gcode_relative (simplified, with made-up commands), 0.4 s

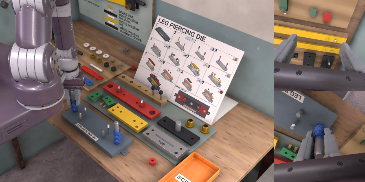R 278 -3 67, -1 -1 -100, -64 77 0, 24. L 398 504 162, 0 0 -100, 0 100 0, 94. Base. Camera -303 -929 934, 56 56 -61, 71 -71 0

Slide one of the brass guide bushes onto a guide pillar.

T1 G91 G1 X0.1 Y0.2 Z-0.5 A-0.2 B0.1 C0.0 S35.8
